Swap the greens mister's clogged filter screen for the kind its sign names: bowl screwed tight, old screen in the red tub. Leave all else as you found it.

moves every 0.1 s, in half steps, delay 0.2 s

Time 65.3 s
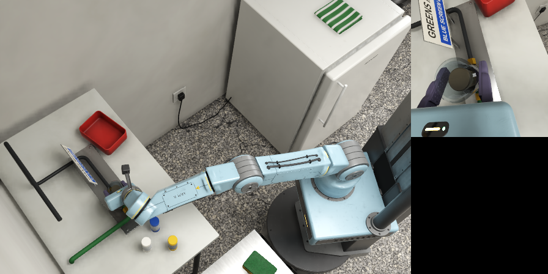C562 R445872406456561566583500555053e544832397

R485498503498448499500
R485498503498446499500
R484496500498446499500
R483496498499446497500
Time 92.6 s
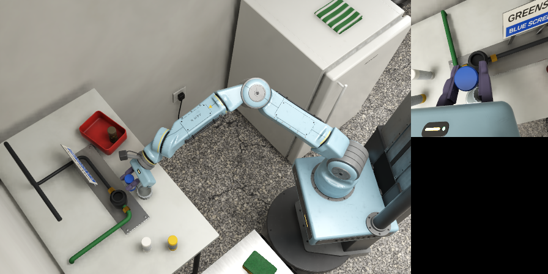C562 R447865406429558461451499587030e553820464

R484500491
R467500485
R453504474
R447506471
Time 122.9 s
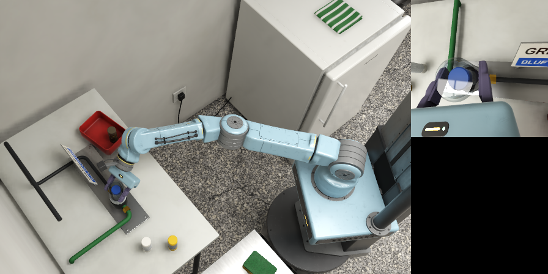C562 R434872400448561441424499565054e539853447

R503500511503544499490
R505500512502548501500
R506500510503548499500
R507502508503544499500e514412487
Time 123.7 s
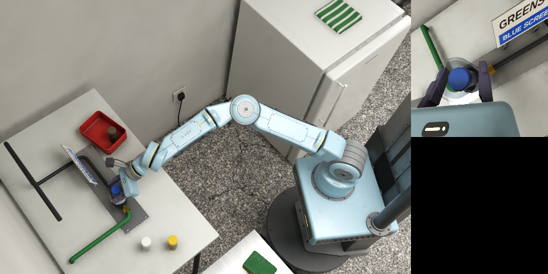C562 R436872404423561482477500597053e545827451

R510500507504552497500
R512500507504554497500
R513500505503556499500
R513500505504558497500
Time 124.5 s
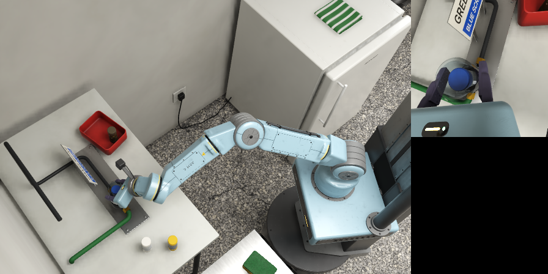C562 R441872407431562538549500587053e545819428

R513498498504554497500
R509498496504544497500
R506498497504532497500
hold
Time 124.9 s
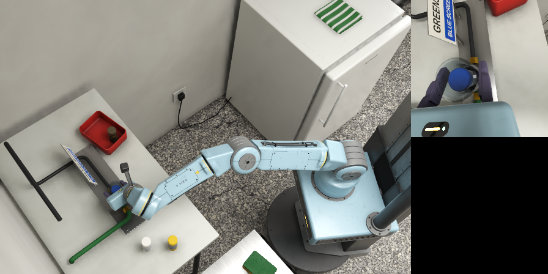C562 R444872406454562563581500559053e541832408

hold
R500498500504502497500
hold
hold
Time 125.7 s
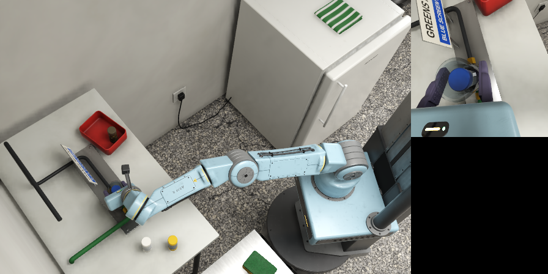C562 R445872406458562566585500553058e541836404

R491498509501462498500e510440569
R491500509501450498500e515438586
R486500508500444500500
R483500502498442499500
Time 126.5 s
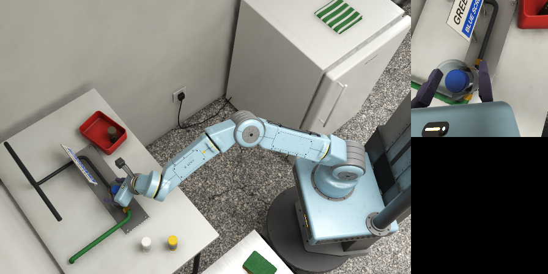C562 R440872408427562530537499593067e545819429

R483500493500446500500
R484500491498448499500e499536561
R486498492497452501500e493552562
R488500493499454502500e491568559
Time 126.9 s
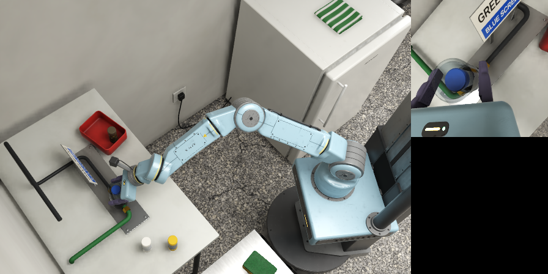C562 R437872406422562498497498600067e546820443

R489500492500456500500e489582549
R490500490498456499500e488592534
R491500488498454499500e484590512
R493502487500452500500e482586490
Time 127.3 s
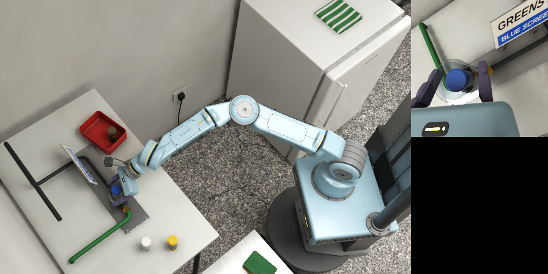C562 R434871404428562469460499592067e543838456

R496502482499450502500
R498502483499452502500
R500500484501462503460
R502500488502476501460
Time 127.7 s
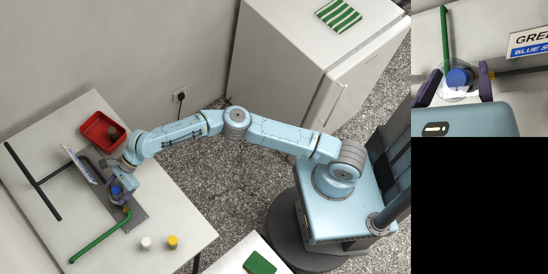C562 R433872401441562448434500575067e541851454

R503500495500490500460
R502500496500498500460
R502500496500500500490
R501500498500500500490
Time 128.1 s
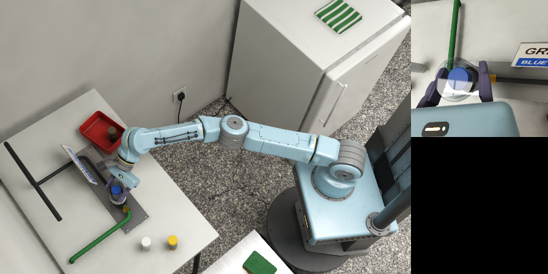C562 R434872400449562440423499564054e538853446

R501500498500500500490
R500500500500508500500
R501500503500520500500
R502500508500534500500
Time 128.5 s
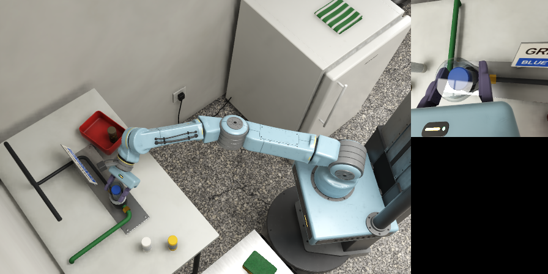C562 R434872400449562440423499564054e538853446

R503500511501544498500
R504500509501548498500
R505500507501548498500e516420509
R507502508501546498500e514404487
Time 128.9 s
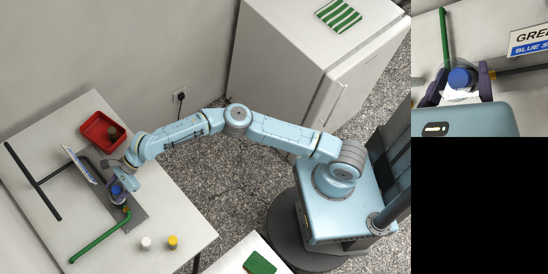C562 R434872402435561455443499582054e541850455

R508502507502544496500e514400462
R508502507502546496500e511406442
R508502507502548496500e509422432
R510502507502550496500e505446432
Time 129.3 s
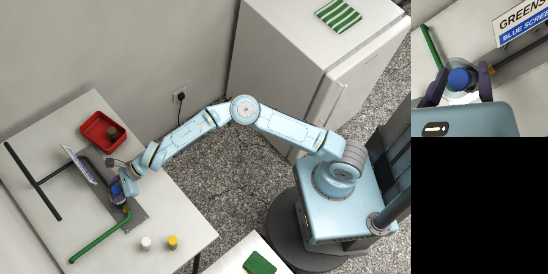C562 R436872404424561479473500596054e545831454

R511502506502554496500e501466432
R511500506501556498500e496482432
R511500504503556499500
R512500502503558499500
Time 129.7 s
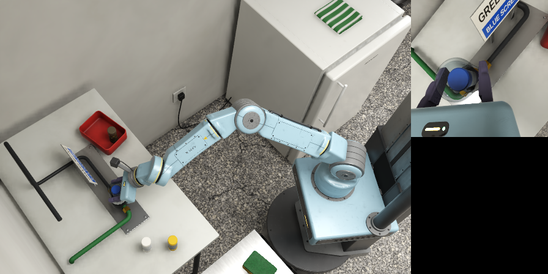C562 R438872406421561508510500600054e546819441

R512500502501558498500
R513500500501556498500
R513500498503558499500
R513500498503558499500
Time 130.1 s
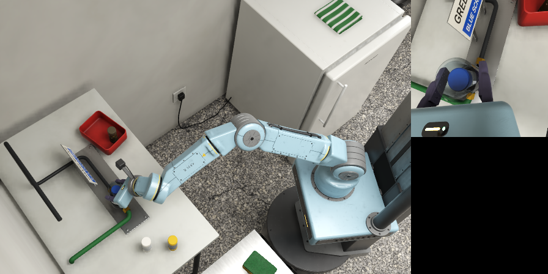C562 R441872407431562538549500587054e545818426

R512500495503554499500
R509500496503544499500
R505500496504530497500
R502500496504516497500
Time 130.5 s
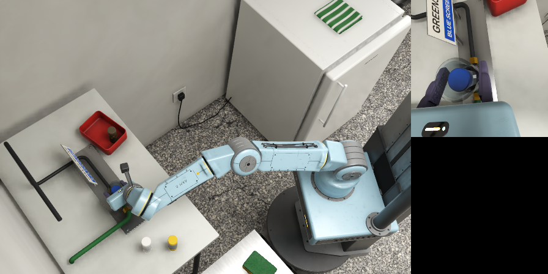C562 R444872406452562562579500561054e542828410

hold
hold
R498500499504500497513
R499498502504498497500
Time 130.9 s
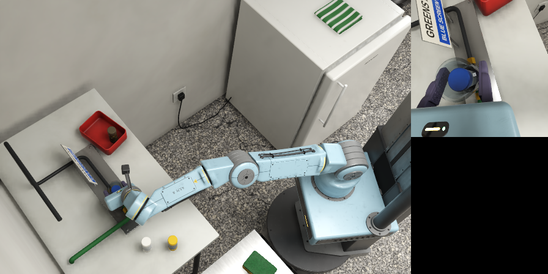C562 R445872406458562566585500553054e541837403

R498498504503488499500
R495498504503476499500
R491498509501462498500
R488500509500450500500e515434581
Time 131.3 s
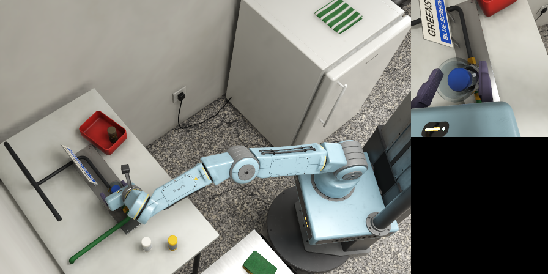C562 R445872406454562564581500558067e542833406

R486500508500446500500e516446584
R485500503500444500500
R482500499498444499500
R482500499498444499500
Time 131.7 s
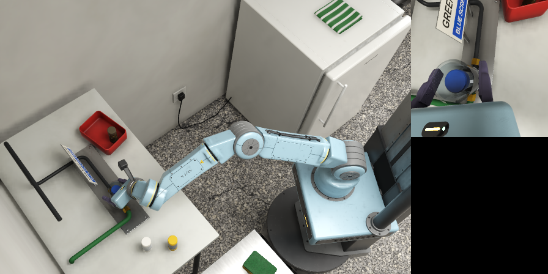C562 R442872408435561544555499583067e544821420

R483498498500442500500
R484498496500444500500
R483498493498446499500
R483500493498450499500e498534563
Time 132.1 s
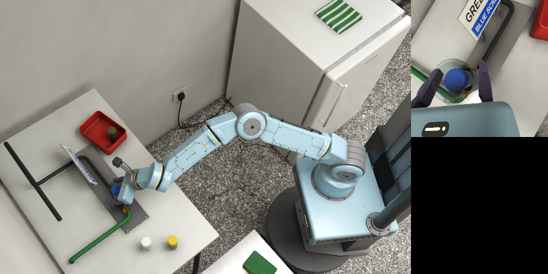C562 R439872407423562514516498599067e546817435

R488500493499454502500e495548563
R489500492499456502500e493564560
R489500492500456500500e488578551
R489500492500456500500e485592540
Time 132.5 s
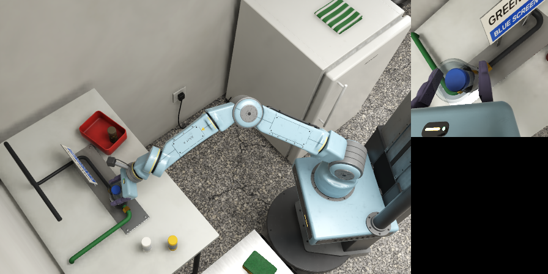C562 R436872405423562485480499598067e546823448

R491500488500454500500e484596521
R492502489500452500500e483586498
R495500484500450500500e481568472
R499500481499454502500
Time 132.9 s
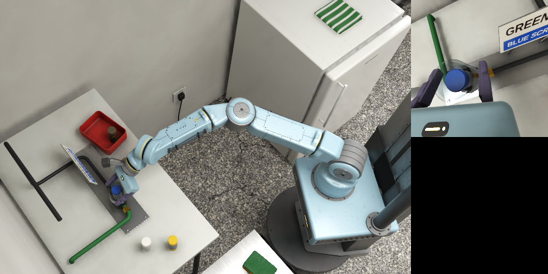C562 R434872403432562461449499586067e543841456

R501502482499460502500
R502502488500472500460
R502500492500488500460
R502500496500498500460
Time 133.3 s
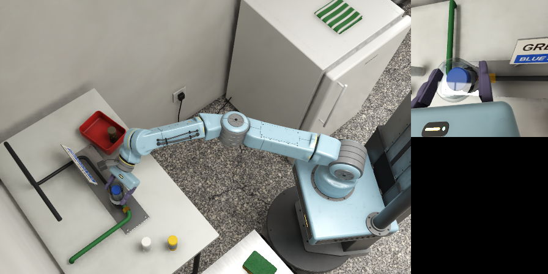C562 R433872400447562441425499566067e539852449

R501500498500500500460
R501500498500500500490
R501500498500500500490
R500500500500506500490
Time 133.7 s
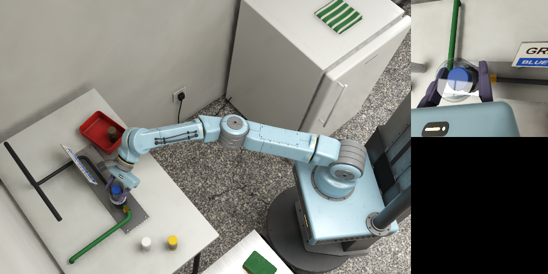C562 R434872400449561440423499564054e539853446

R501498503502518501500
R501498507502530501500
R503498511503542499500
R505500512503548499500
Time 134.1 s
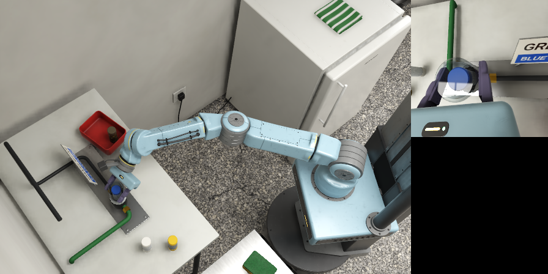C562 R434872400444561444429499571053e539852449

R506500510502548501500
R507500508501546498500e515412490
R508502507501544498500e513402464
R508502507503544499500e514400441
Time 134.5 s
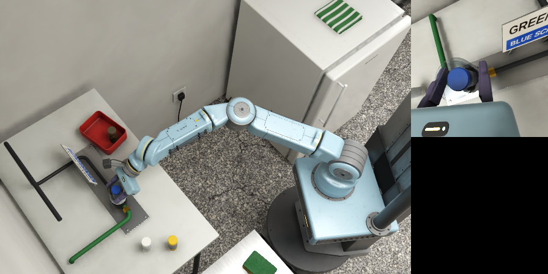C562 R435872403428561466457499590053e543842457

R508502507501546498500e512412424
R510502507502550496500e508432418
R511500508502554496500e504458422
R512500507503556499500e499478427
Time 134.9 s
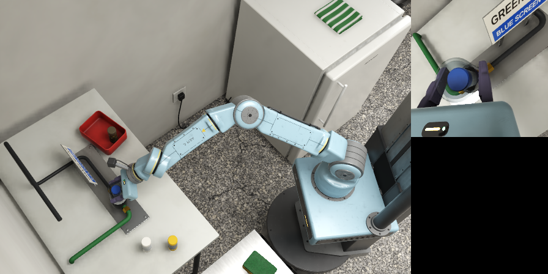C562 R436872405421561491488500599053e546822446

R513500505503558499500e495494429
R514500503503558499500
R514500503503558499500
R513500500503556499500
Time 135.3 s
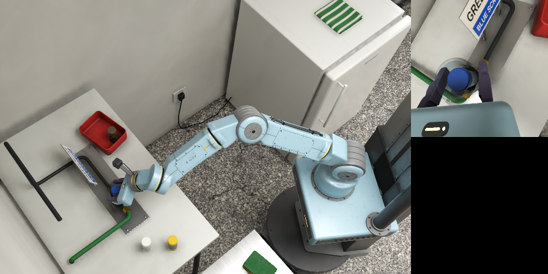C562 R439872406425562523529500596053e547815431

R513500500503556499500
R513498498503558499500
R514498496503556499500
R509498496503544499500
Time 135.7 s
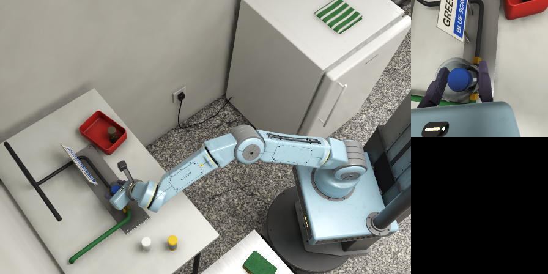C562 R443872407443562554569500572053e544823413

R506498497503530499500
R504498497504518500500
hold
hold
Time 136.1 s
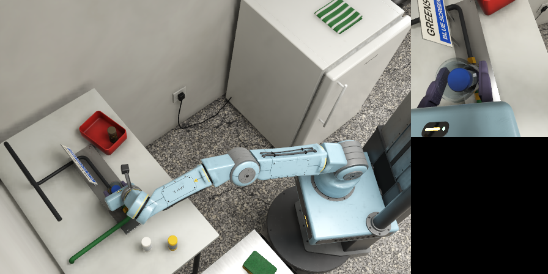C562 R445872406458563565584500554053e542834404

R498498499503500499514
hold
R500498500503498499500
R499498502503488499500
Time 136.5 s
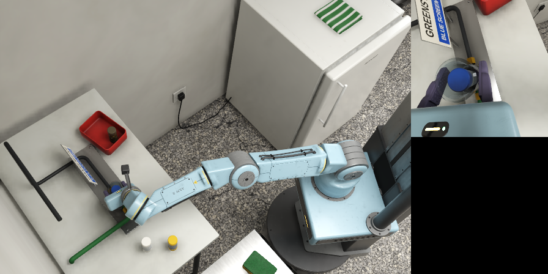C562 R445872406459563566585500553056e542836402

R495498504503476499500
R491498509500462500500
R489500508500450500500
R487498507500444500500e517438578
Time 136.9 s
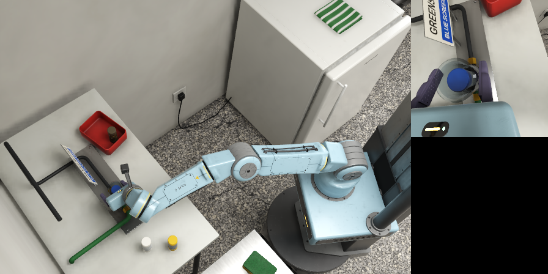C562 R444872407448562559575499567067e543826410

R485500503498444499500e515458577
R483500502498444499500e511472572
R482500499500444500500e510484569
R481500497500444500500
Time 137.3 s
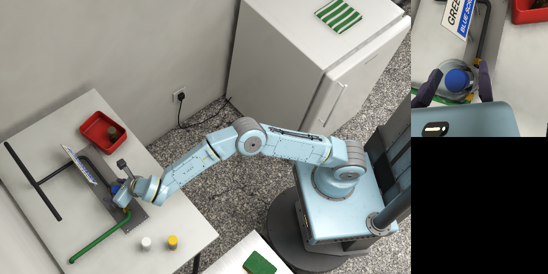C562 R441872408431562537546499589067e546817422

R482500495498444499500
R483500493498446499500
R485500494497448501500e496536571
R486502492499452502500e491556575
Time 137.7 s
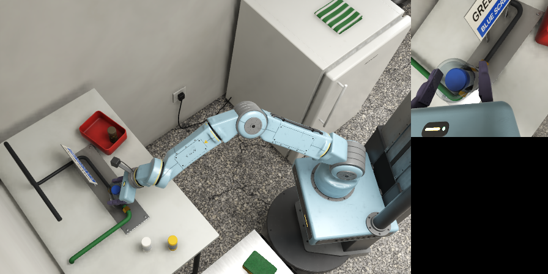C562 R438872407422562506506499600067e547815436

R488500493500454500500e490572569
R489500492500456500500e486586559
R489500492497456501500e485596544
R489500492498456499500e484598521
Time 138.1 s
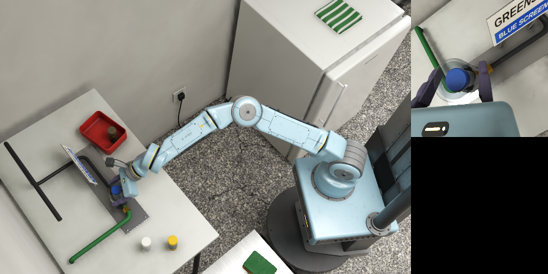C562 R435872404425562478471499596067e545826450

R493500487500454500500e480584496
R496502482500450500500
R499500481499452502500
R500500484499462502500
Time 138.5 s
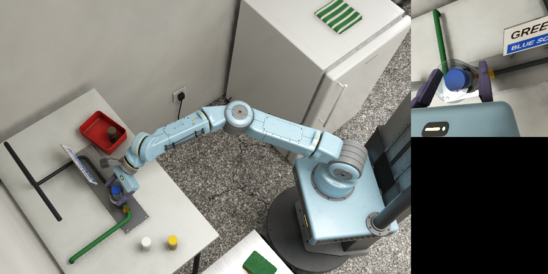C562 R433872402436562454441499581067e542845455

R501500489499476502460
R503502495502490501460
R503500499502504501460
R501500503500518500460
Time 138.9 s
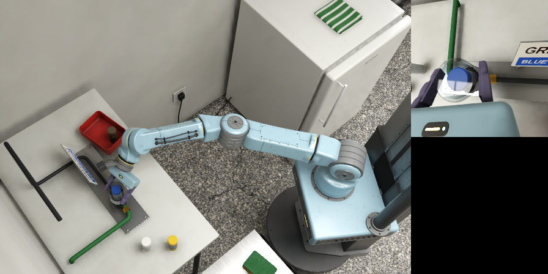C562 R433872400449561440424500565059e539852446

R502500505501532498490e516486545
R504500509503542499490
R503500511502548501490
R506500510502548501500
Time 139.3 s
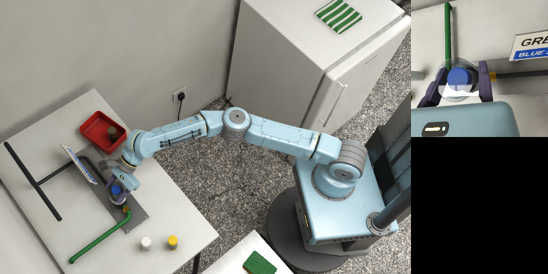C562 R434872401440562449435499576054e540851452

R507502508503546499500e516408488
R508502507503546499500e514400462
R508502507503546499500e511404442
R508502507502546496500e511414426
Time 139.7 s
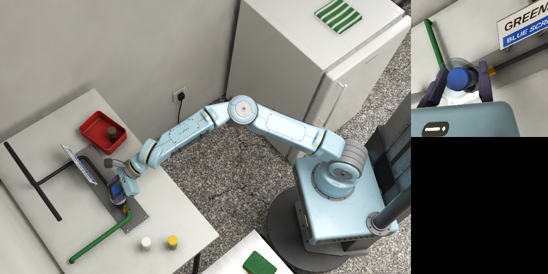C562 R435872403426561472465500594054e544837456

R510502507502550496500e508432418
R511502506503554499500e504458422
R512500507503556499500
R513500505503556499500
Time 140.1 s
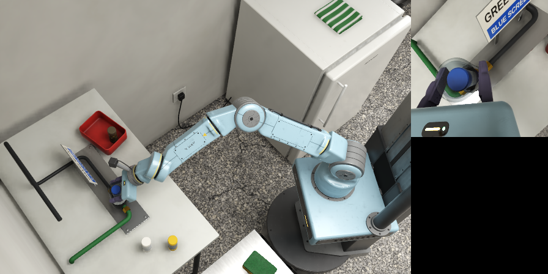C562 R437872405421562499499500600054e546819443

R512500502503556499500
R512500502503558499500
R513500500503558499500
R514500499503558499500
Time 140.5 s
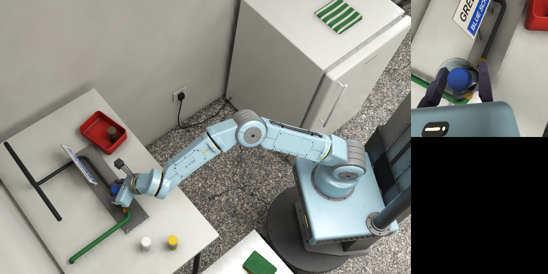C562 R440872407428562531539500592054e546816428

R513500498503556499500
R511500497503552499500
R509500496504544500500
R506500497505532498500
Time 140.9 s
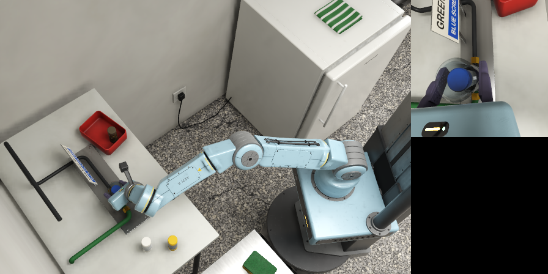C562 R444872407447562557573500568054e543824413

R502500496504516497500
hold
R498500499
hold
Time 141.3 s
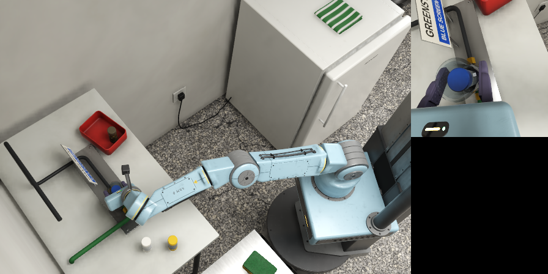C562 R445872406458562566585500553054e541836402

R498500499504500497513
R500500500
R499500502503496499500
R496498503503486499500
R494498506501474498500
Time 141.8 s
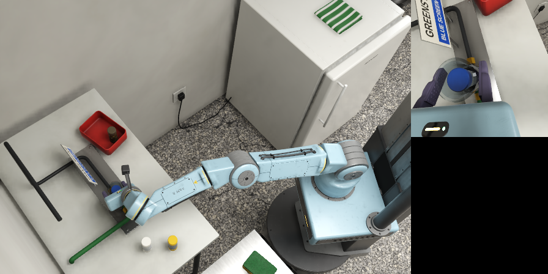C562 R445872406458562567584500554067e542835403

R491498509500460500500
R488500509500448500500e516432579
R485500506500444500500
R482500504498444499500
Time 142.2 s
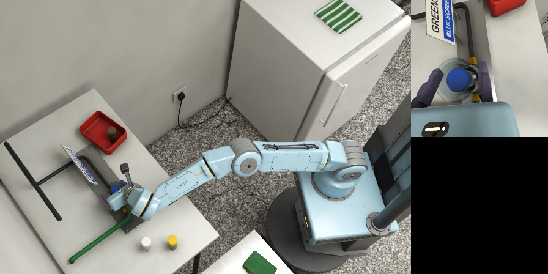C562 R443872407444561556570499572067e544822415

R482498499498444499500
R482500499498444499500
R483500498500444500500
R482500495500444500500
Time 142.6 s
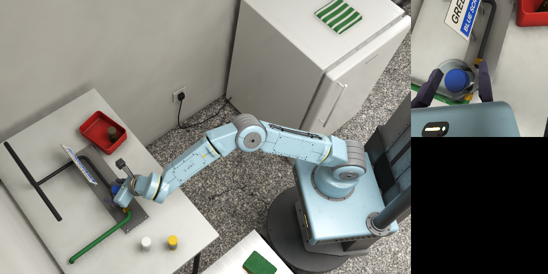C562 R440872408428562532540499592067e546816427

R485500494498446499500
R486502492497448501500e496542575
R487500491499452502500e491562575
R487500495500454500500e489576567
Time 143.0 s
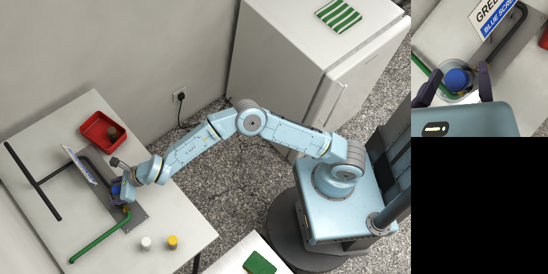C562 R437872406422562497495499600067e546820444

R489500492498456499500e487588554
R490500490498456499500e486596538
R490500490499454502500e483600518
R493500487499452502500e482590495
